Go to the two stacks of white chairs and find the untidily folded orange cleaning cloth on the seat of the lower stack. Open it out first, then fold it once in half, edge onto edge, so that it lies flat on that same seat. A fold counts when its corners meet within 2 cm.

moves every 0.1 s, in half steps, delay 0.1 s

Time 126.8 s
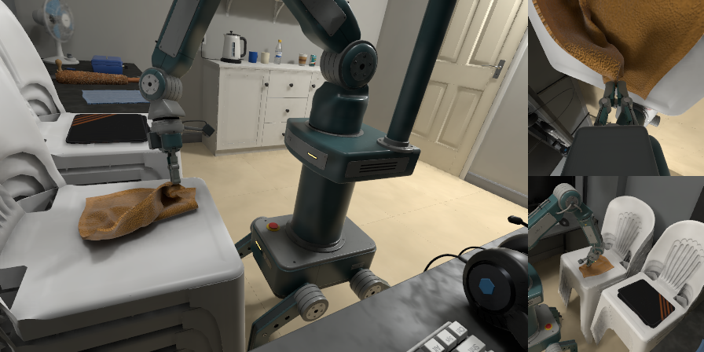C526 R458577394521591465452541577002

R516516500507510504500
R523524499512512507500
R528530499514512508500
R522528501512508507500
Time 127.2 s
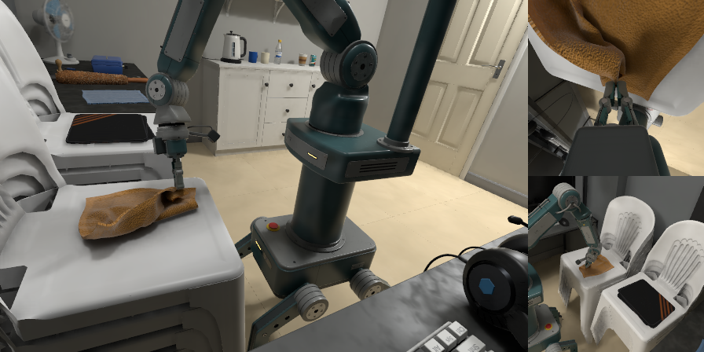C526 R461581394517594469455535582002

R513522500509502505500
R506510501
R504500500
R502498501
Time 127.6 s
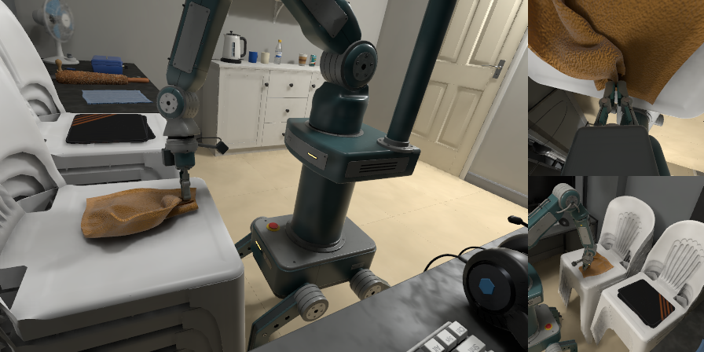C526 R464586394513596475457528586002

hold
hold
hold
R499492506500500500514
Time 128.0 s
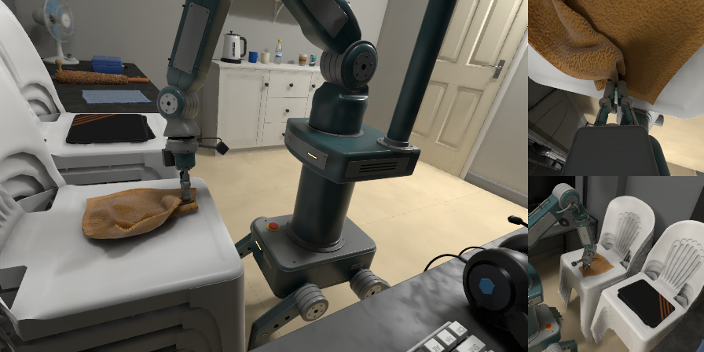C526 R464586394513596475457528586002

R497486510500500500524
R496478512
R498468512502500501523
R497438505512500507500
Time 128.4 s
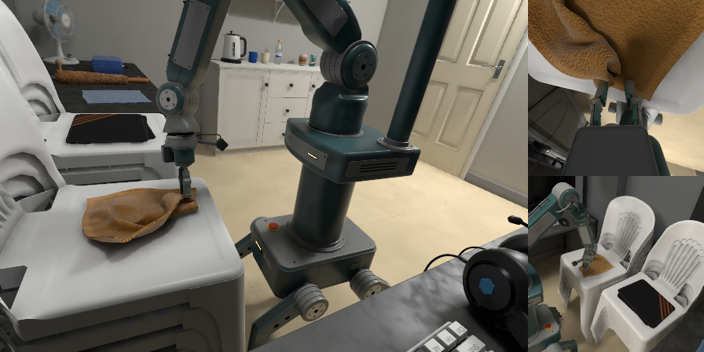C526 R463584395513596475457528586026

R496414491523498512511
R493426455523488512500
R486448422518480510506
R481462405512478507500
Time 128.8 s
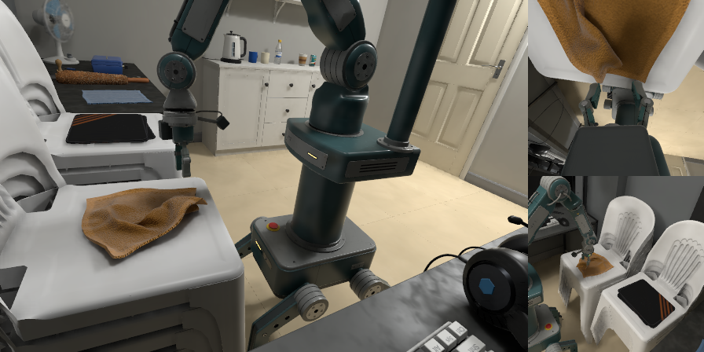C526 R462569392506599488452514587044

R481468405508476507504
R482472411508478507500
R484474421506480506500
R489480441505484503500
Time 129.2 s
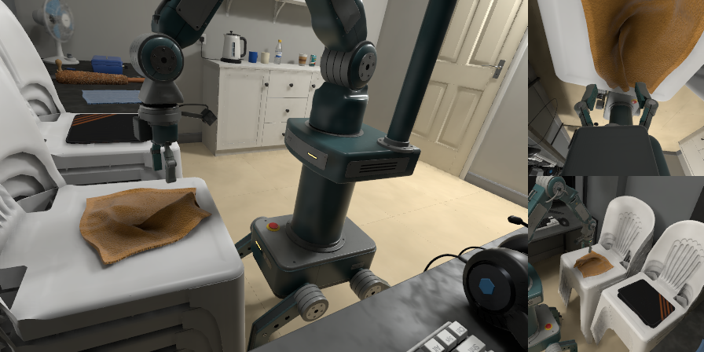C526 R458562371502600497437504578053

R491486461504490502500
R496492482
R500494496499498502503
hold
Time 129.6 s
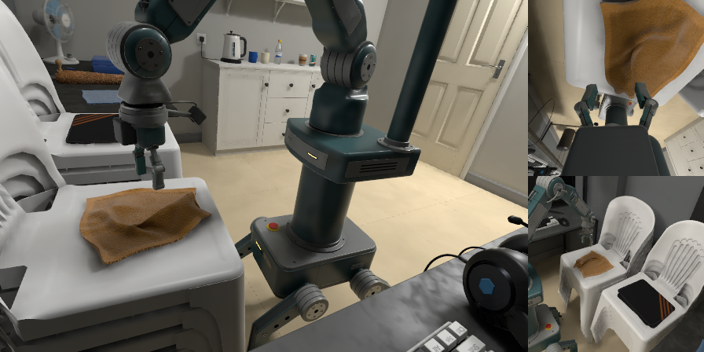C526 R456560361500600500431500572053

hold
hold
hold
R496508495500500500497
R490520485500498500492
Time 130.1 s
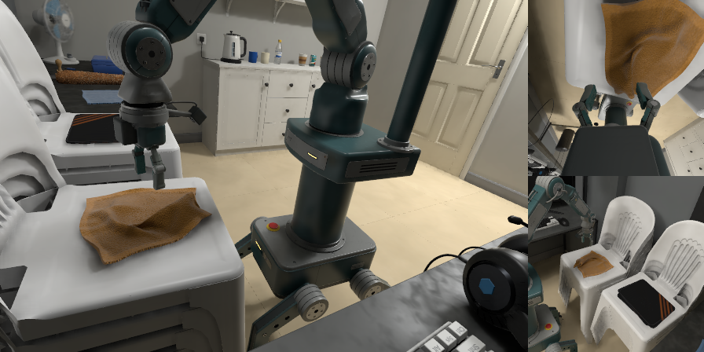C526 R456559361500600500430500572056

R485534474500494500500
R478544465498494499494
R475552462498492499500
R475556459499492502494
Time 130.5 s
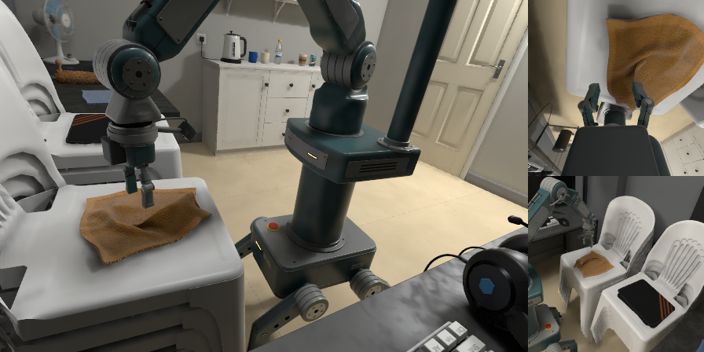C526 R453567355500600500428500570043

R474556456499492502500
R475556459500492500500
R483554473
R493552487499498502500
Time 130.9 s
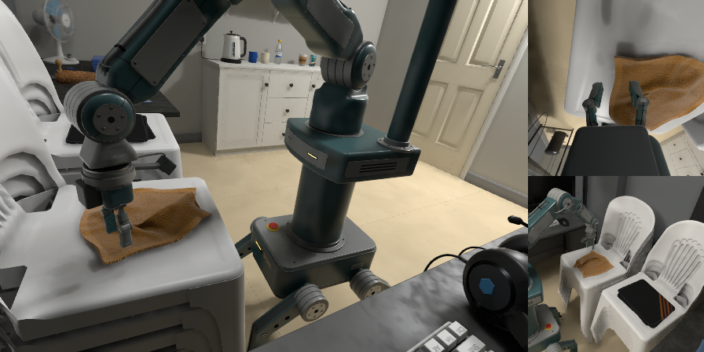C526 R447580345501600500424500565037

R497540496
R499526502497500501488
R496510507
R494500511500500500476
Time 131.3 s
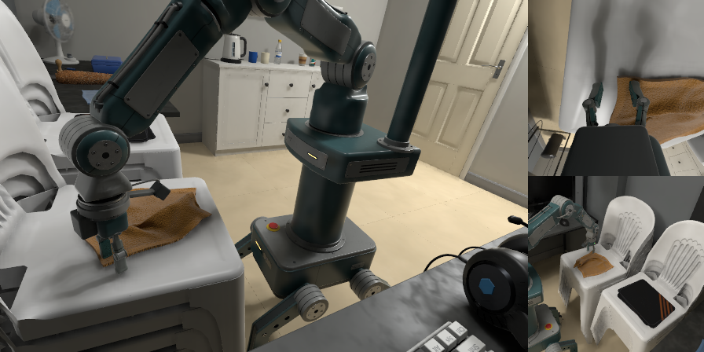C526 R446590343500600500423500564038

R494502511
R494504511501500498491
R493504512500500500493
R494506511498500499495
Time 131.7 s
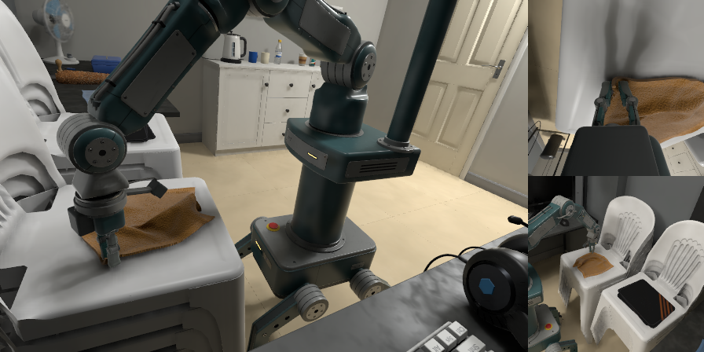C526 R444589344500600500423500564009

R495506509
R498508508
hold
hold
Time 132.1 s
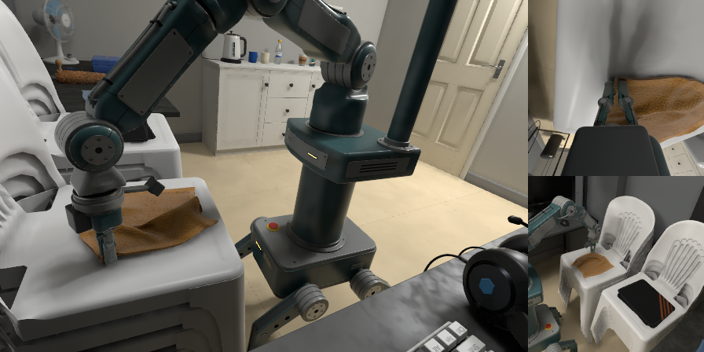C526 R442589345500600499423500564005

R500490509500500500490
R497472514500502500500
R493448526499508497500
R491430538496514495500
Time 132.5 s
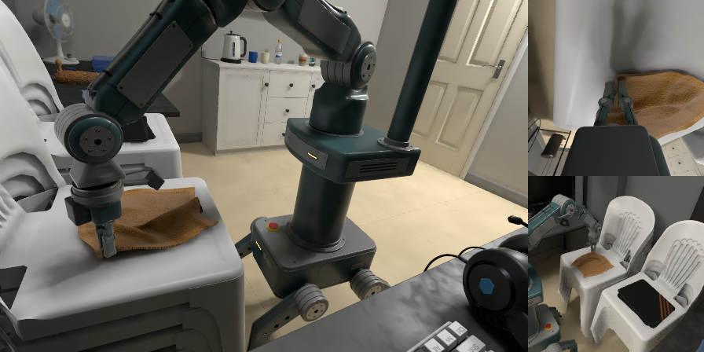C526 R442586347500600499424501565004

R487430554492518493500
R486442568490522490500
R483456573487524486500
R481468574484526487500
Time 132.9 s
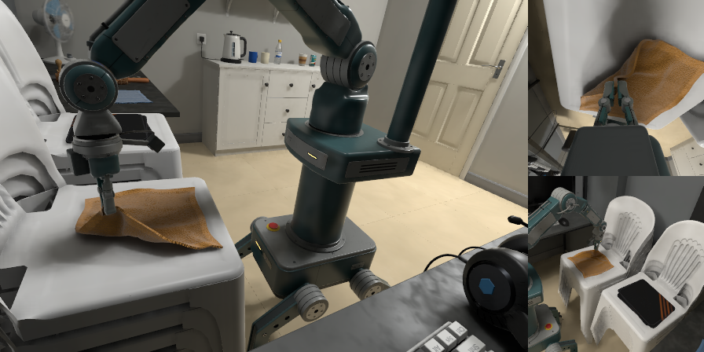C526 R439572360506600492435510575004

R472482573483528489500
R462492570483526489500
R458498564484524491500
R462500557486524492500
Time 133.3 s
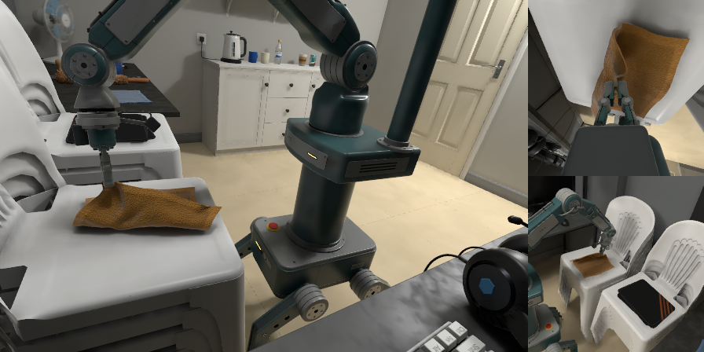C526 R431569375512597478453525584004

R472500544489518494500
R481500531493512496500
R491500516
hold
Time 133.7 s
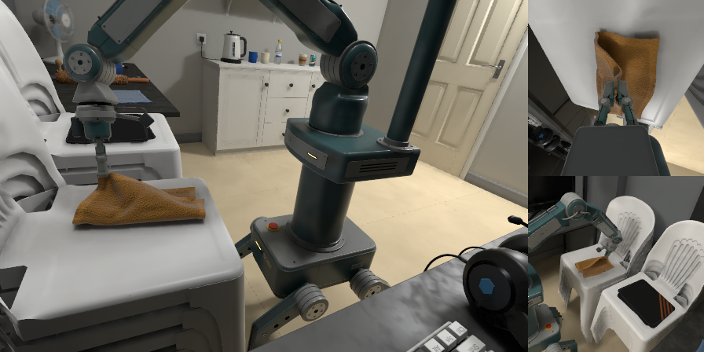C526 R425570383513595470464533588004

hold
hold
R493506505496500500500
R484518512492500498500
R473534520488500496500
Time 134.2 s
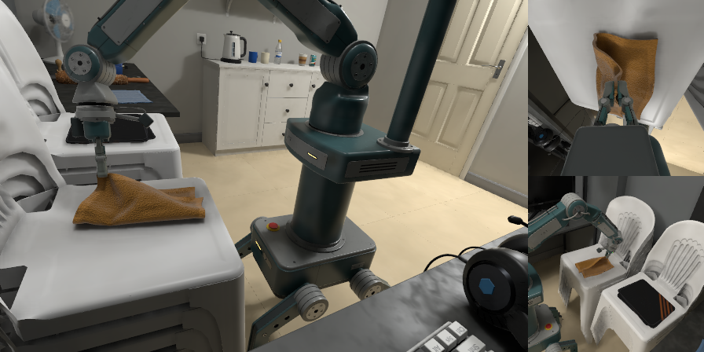C526 R424571384513594469464533587004

R467544523485500494500
R471550521485500494500
R478548515488500496500
R488538509492500498500
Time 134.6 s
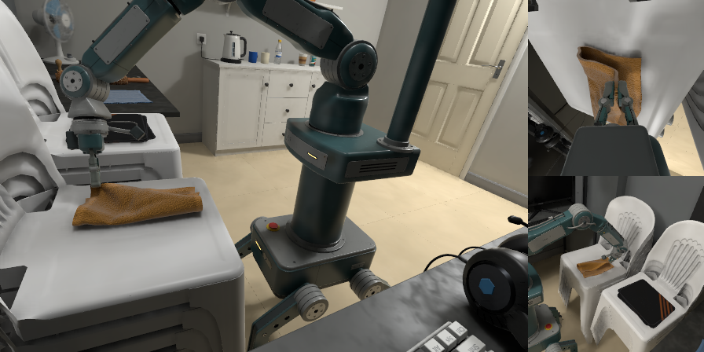C526 R418581388517590460465543583004

R493524508494500499500
R495512504
hold
hold
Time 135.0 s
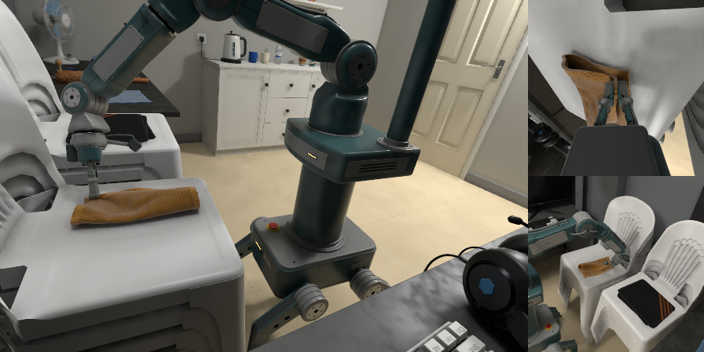C526 R415587389518588456466547581004

hold
R500492504500500500512
R500486509500500500522
R497480514
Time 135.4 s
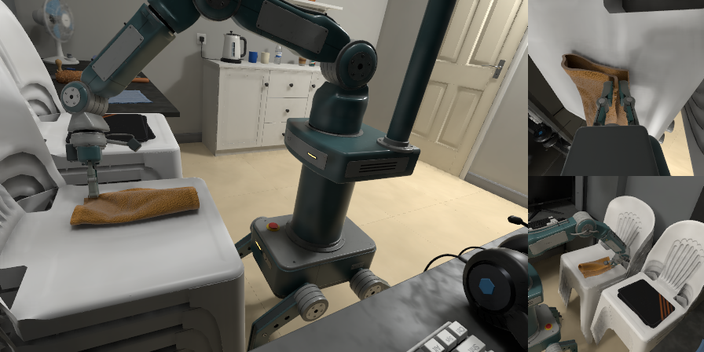C526 R415587390518588457466547581013

R496474516502500501513
R496466512513500505500
R500460504525500509509
R506456501530500512500
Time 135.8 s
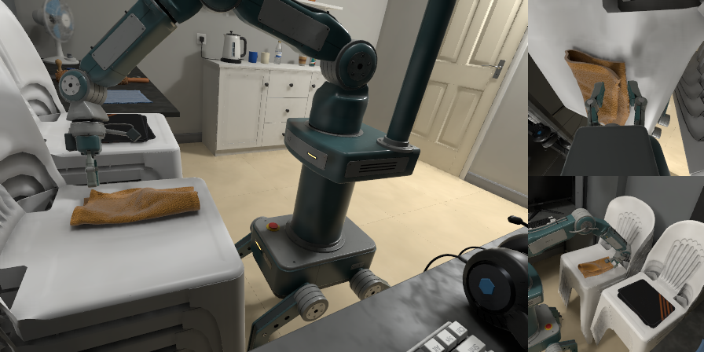C526 R414581392516591463465540584035

R521456503528500511504
R552460505522500510500
R581466505519500508500
R595468506517500507500
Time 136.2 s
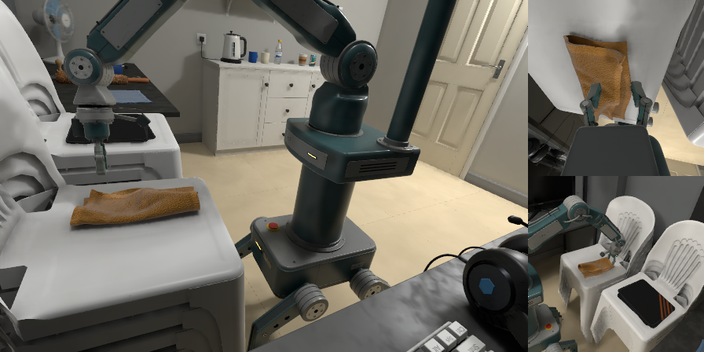C526 R422573393508598481463521590043

R596470507515502506505
R596470507513500505500
R594470508513500505500
R587472508512500502500
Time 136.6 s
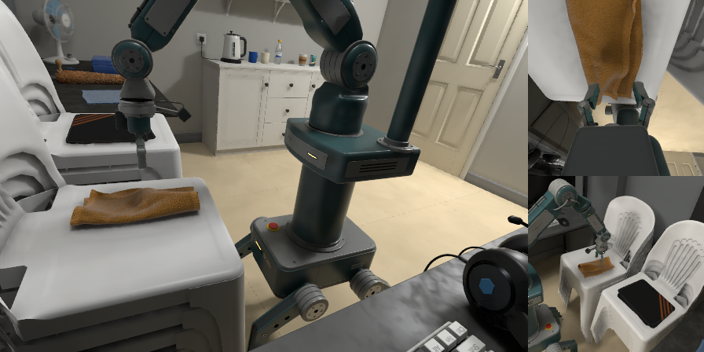C526 R446566394502600493462507592048

R576476507511500501500
R556482505508500502500
R538486505506500501503
R520492504
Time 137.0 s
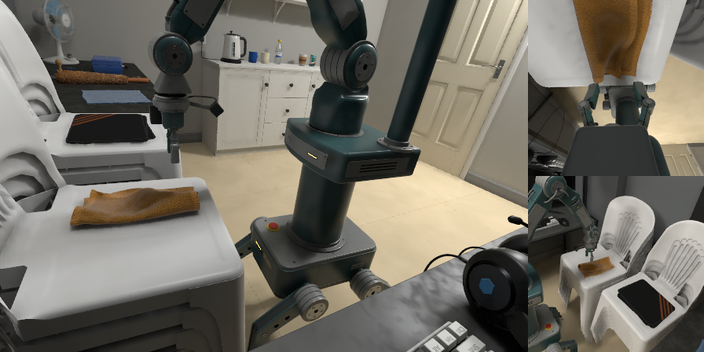C526 R459562396500600500462500593049

hold
R500498500
hold
hold
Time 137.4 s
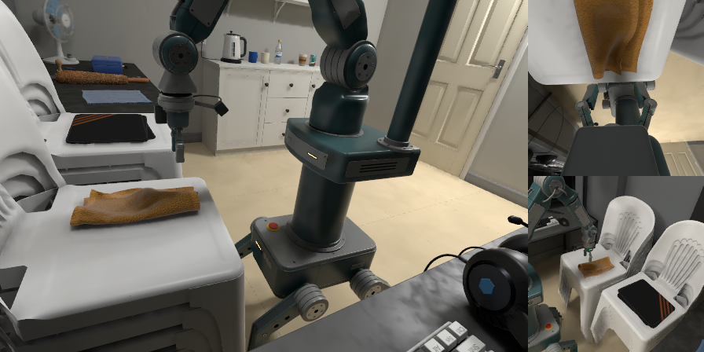C526 R460562396500600500462500593051

hold
R504510505502500501497
R507524508504500502490
R512540511505500503500
R513554514505500503490
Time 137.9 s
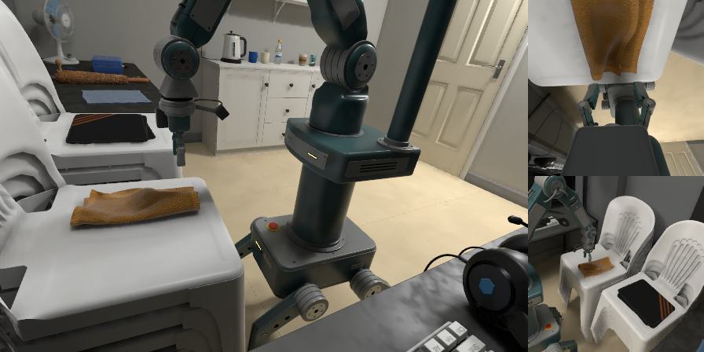C526 R460565396500600501462499593043

R516564516507500504500
R516566518507500504500
R510562510505500503500
R506552506
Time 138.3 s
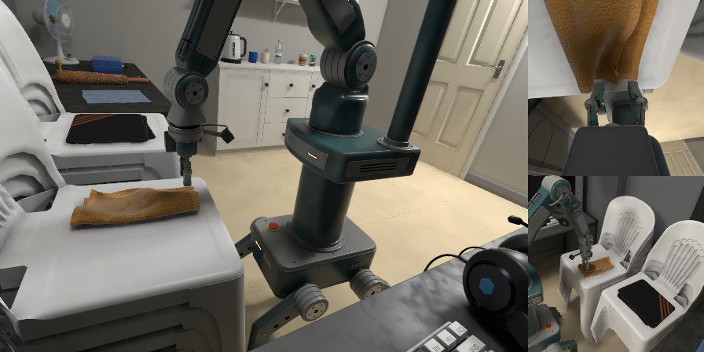C526 R463579399497600507463493592034

R503538504
R501524503500500500490
R502510496
R504502493500500500481
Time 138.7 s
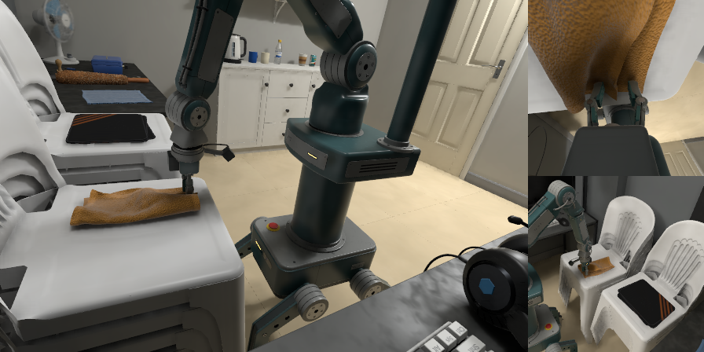C526 R464589399497600508463492592030

R506502494
R506502494500500500492
R507504492500500500493
R506504494502500501495
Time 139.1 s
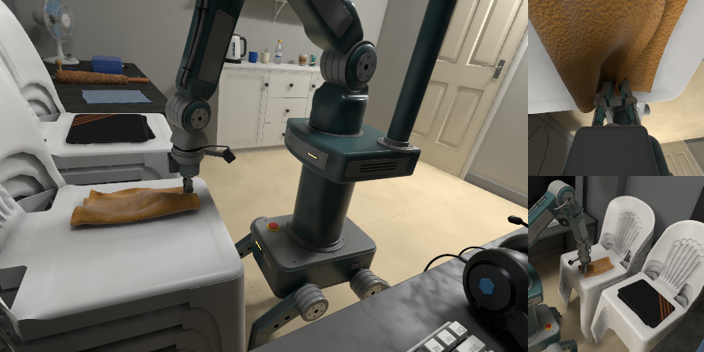C526 R464589397497600507463492592009

R505504496
hold
hold
hold
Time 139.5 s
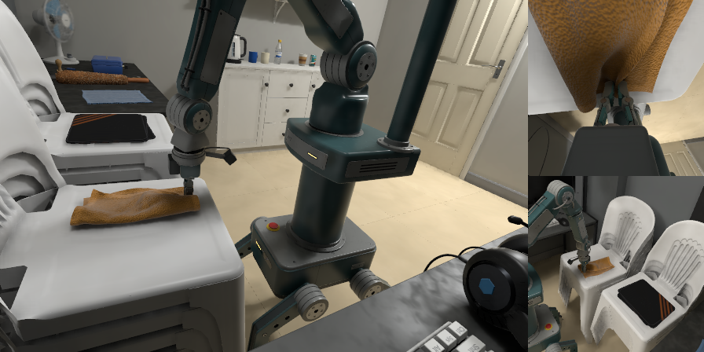C526 R465589396496600508463491592004

R501498503495500497490
R500490504489498494500
R497480510481498492500
R494472515476498489500
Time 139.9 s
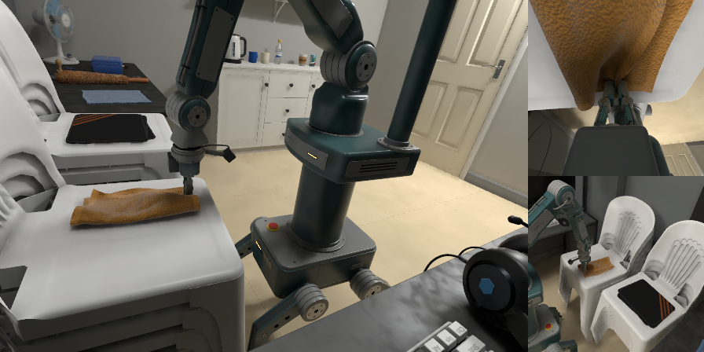C526 R464587397500600500462500592004

R491472520474498488500
R489476521475500491500
R491484516481500494500
R496488512487500495500
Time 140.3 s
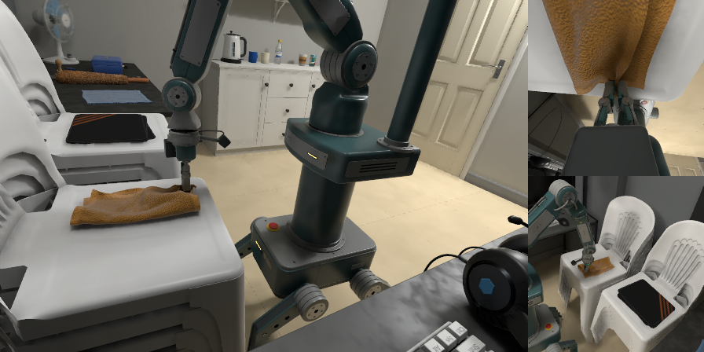C526 R462583400506599485462517591004

R498492508
hold
hold
hold
R499502506493498496500
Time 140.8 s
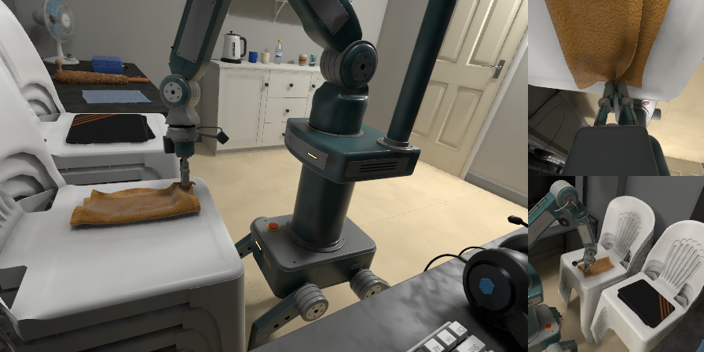C526 R462582402508598481462521590004

R497506514485498494500
R495510522479500493500
R493514526475500491500
R492516523478500490500
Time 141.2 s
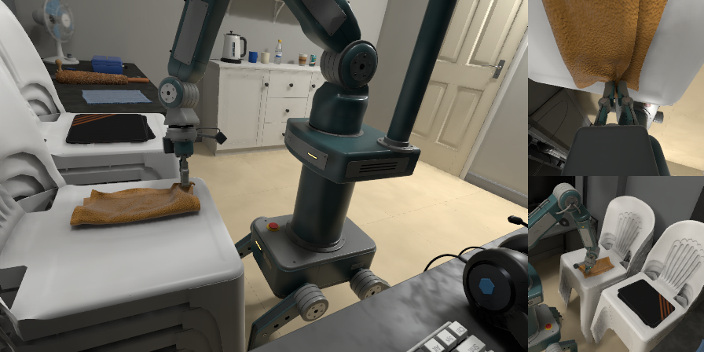C526 R461584404512595472463531588004

R495518518485500494500
R499510511
R502500505498500499500
R502496501
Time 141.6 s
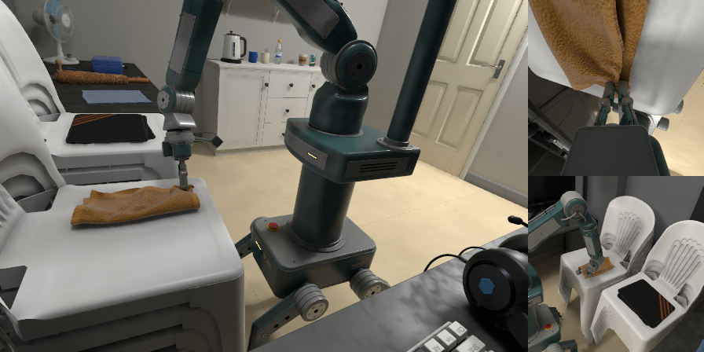C526 R460588408517591461464542583004

hold
hold
hold
R500492504500500500512
R497488510500500500522
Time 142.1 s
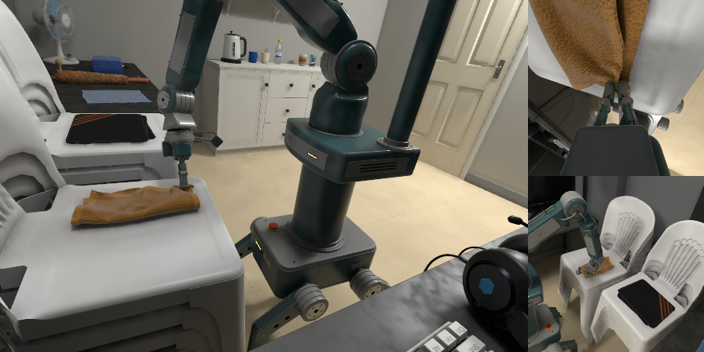C526 R460587408517591461464542583004

R495482513
R496476516502500501520
R498466512512500504500
R498456504524500511509
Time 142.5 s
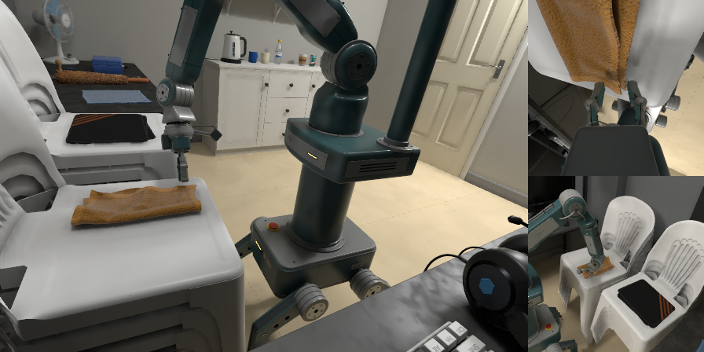C526 R458582411516592465464539585034

R488454493527500513500
R473456483527500513506
R449464468522500510500
R428474456519502508505
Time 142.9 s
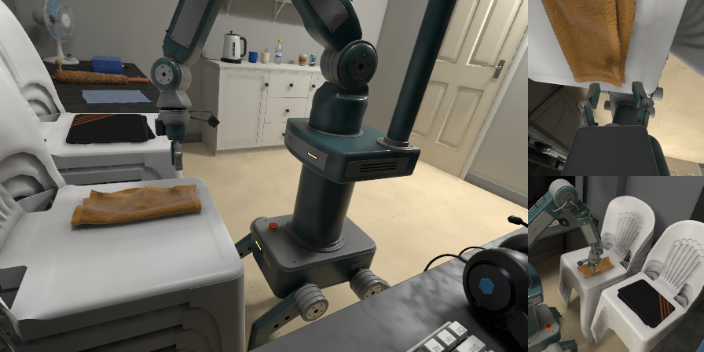C526 R454574408507598482461520590046

R419478452518502505500
R422478451515502506504
R429480455512502507500
R437482461511502506500
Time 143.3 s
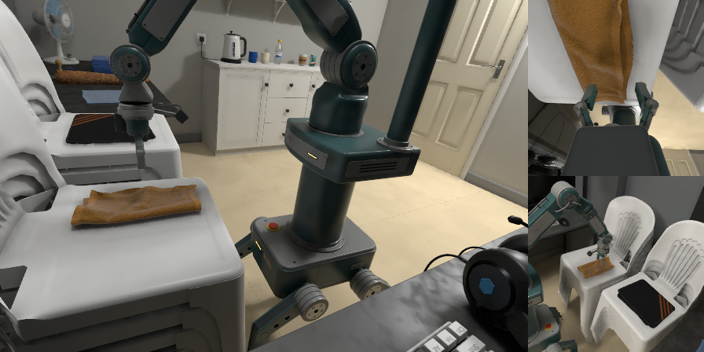C526 R437569397503600494462507592054

R453486472509502505500
R469490481505500503500
R484492491502500501500
hold
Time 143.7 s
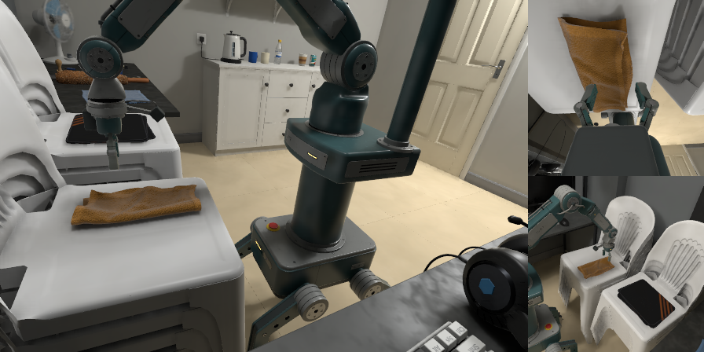C526 R427567391500600500462500593054

hold
hold
R493510501504500502495
R482526499509500505480
R470546500515500506500
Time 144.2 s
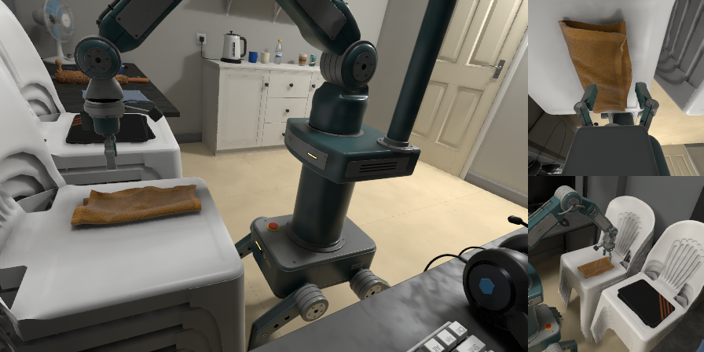C526 R426568391500600501463499593051

R462560498517500507488
R470566497515500506500
R482562499511500506500
R492548502
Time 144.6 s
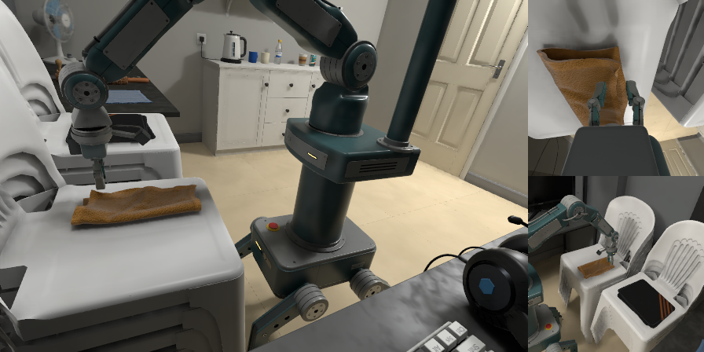C526 R419583390495599513463486592028

R497532501502500501492
R501514498500500500500
R505504496500500500491
R505506496
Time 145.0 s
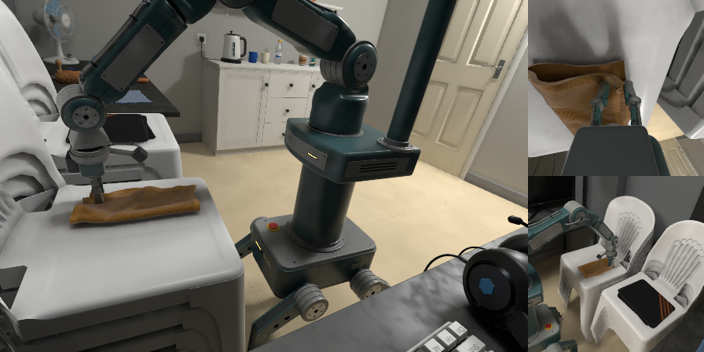C526 R418588389494599515463484592020

R505506496500500500492
R506506494500500500493
R506506494
R506508497
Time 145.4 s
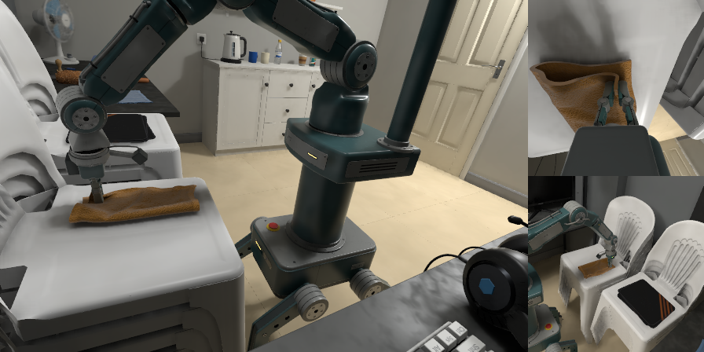C526 R418588388494599515463484592004

hold
hold
R504502500495498497500
R503496499488496496500
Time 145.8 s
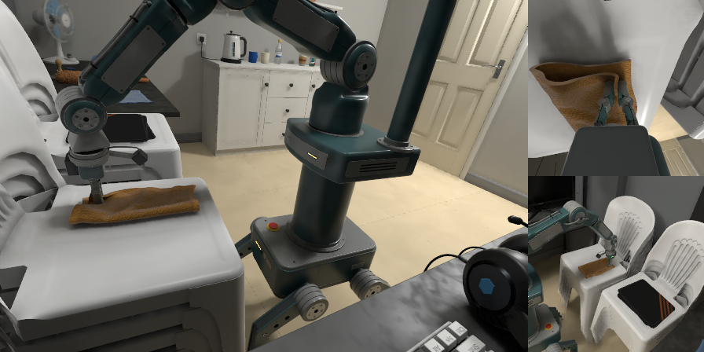C526 R419588387494599515463484592004

R501488498481494492500
R499480497476494489500
R492476493473496490500
R486476488475498491500
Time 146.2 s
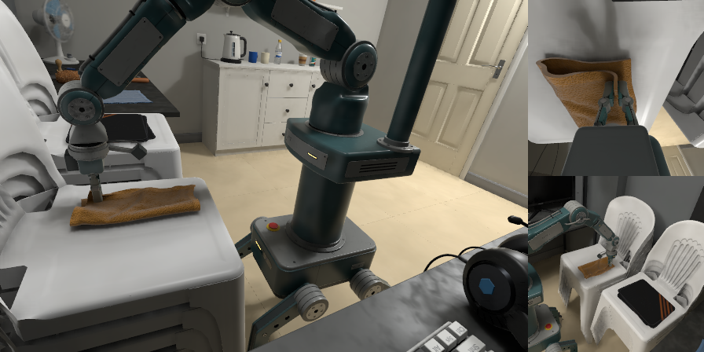C526 R418586386499600502460498591004

R486482488481500492500
R493488492488500493500
R496492498
hold
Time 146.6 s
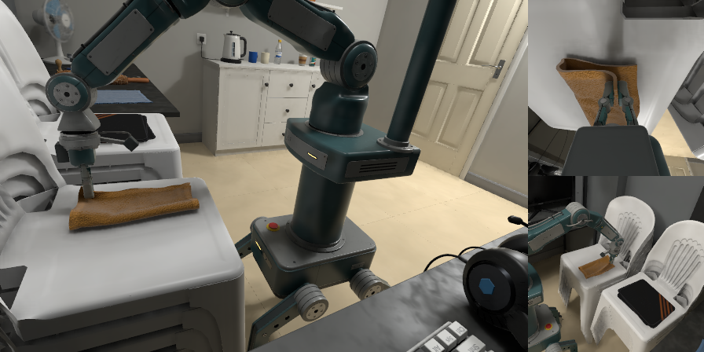C526 R416583383506599488459513590004

hold
R499498502494500499500
R497500505487500495500
R497504510480500491500
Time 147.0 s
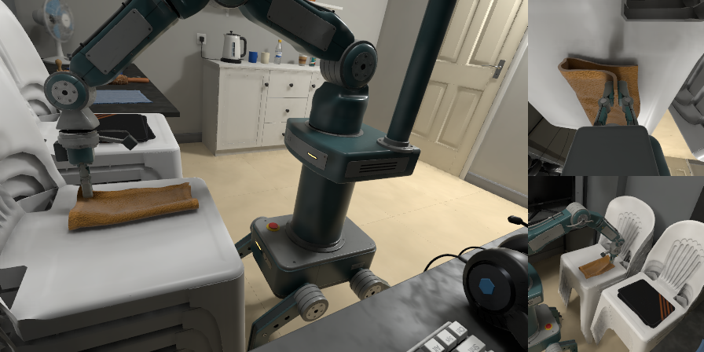C526 R415583383506599486459516590004

R494506511476498489500
R493508512474498488500
R494508511476500489500
R495510509481500492500
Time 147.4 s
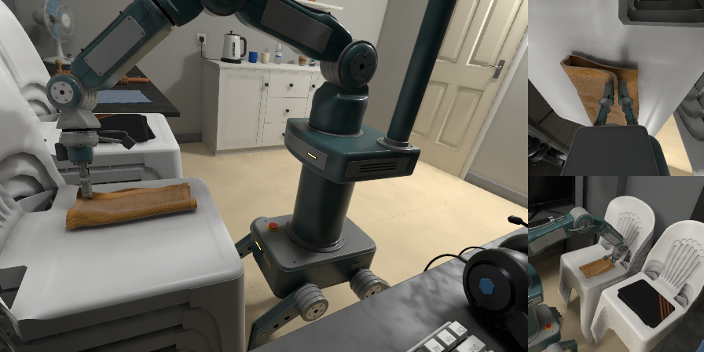C526 R414585385514594470460534585004

R496510507487500495500
R500506504
hold
hold
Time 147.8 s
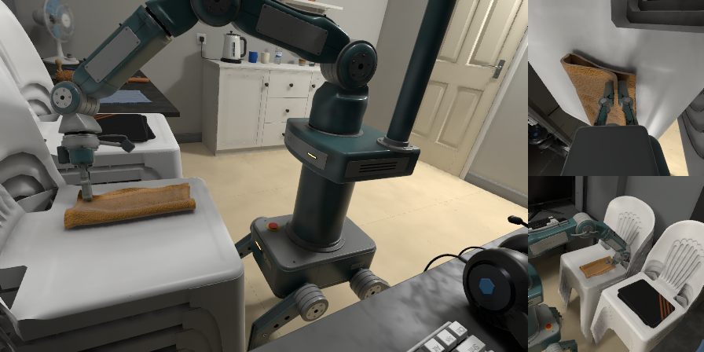C526 R413587387518590460462544582004

R499492506500500500512
R497488510500500500522
R495480513
R496474516502500501529
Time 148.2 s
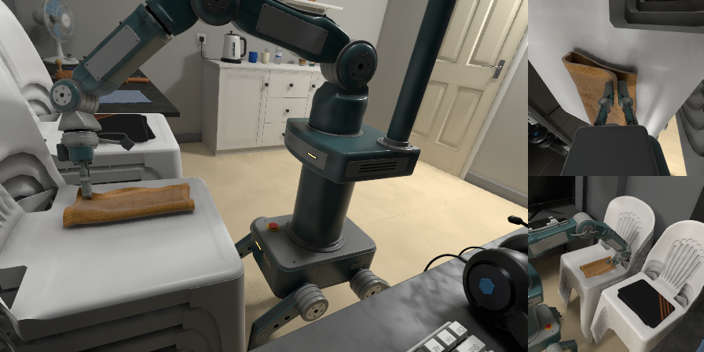C526 R412586388518590460462544582004

R496468512511500506500
R500462504520500509533
R504458500526498512500
R512458499527500513518
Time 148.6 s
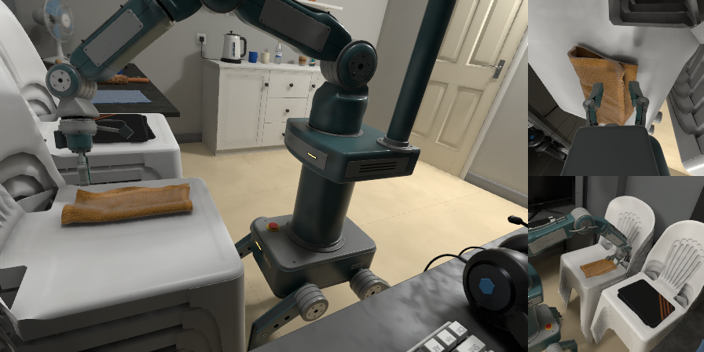C526 R412578390513595472459530586040

R534464491527500513500
R557470488526500512519
R562476486524500511500
R554480488520500509509
